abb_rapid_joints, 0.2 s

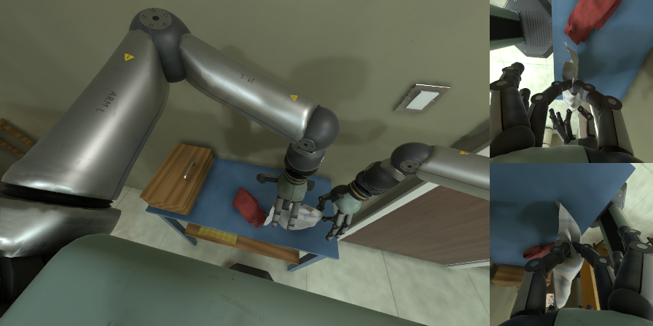R joints 96 57 -113 117 -61 14 -59, 406 -202 151, -18 34 -92, -88 -47 0, 0, tips 0 -10 146, 23 77 145, 0 6 148, -23 78 145. L joints 110 2 -105 112 -70 13 20, 381 -55 236, 0 0 -100, 100 0 0, 0, tips 0 13 144, 23 -78 145, 0 -4 146, -23 -78 145. Torso joints 787. Base. Camera 128 15 727, 60 15 -78, 23 -97 0
T_ROB_R: MoveAbsJ [95.8,57.3,-112.9,117.4,-60.8,13.6,-58.7], vmax, fine, tool0;
T_ROB_R: g_MoveTo 0.0;
T_ROB_R: Set_thumb [0.0,-10.2,146.0];
T_ROB_R: Set_index [23.0,77.0,144.8];
T_ROB_R: Set_middle [0.0,6.1,148.4];
T_ROB_R: Set_ring [-23.0,77.6,145.4];
T_ROB_L: MoveAbsJ [109.8,2.2,-104.5,112.2,-69.9,13.2,19.9], vmax, fine, tool0;
T_ROB_L: g_MoveTo 0.0;
T_ROB_L: Set_thumb [0.0,12.7,144.3];
T_ROB_L: Set_index [23.0,-77.8,144.8];
T_ROB_L: Set_middle [0.0,-4.0,146.0];
T_ROB_L: Set_ring [-23.0,-77.8,145.4];
Set_torso [787.0];
Set_base [0.0,0.0,0.0];

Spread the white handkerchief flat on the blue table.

T_ROB_R: MoveAbsJ [99.3,59.4,-112.7,122.5,-63.8,10.1,-48.7], vmax, fine, tool0;
T_ROB_R: Set_thumb [0.0,16.6,130.2];
T_ROB_R: Set_index [23.0,77.1,144.7];
T_ROB_R: Set_middle [0.0,-34.7,119.6];
T_ROB_R: Set_ring [-23.0,77.3,145.5];
T_ROB_L: MoveAbsJ [109.7,2.2,-104.7,112.1,-69.8,13.0,19.9], vmax, fine, tool0;
T_ROB_L: Set_thumb [0.0,-10.9,131.5];
T_ROB_L: Set_index [23.0,-77.9,144.7];
T_ROB_L: Set_middle [0.0,29.7,121.4];
T_ROB_L: Set_ring [-23.0,-77.7,145.4];
Set_torso [788.1];
Set_base [-0.1,-0.2,0.0];
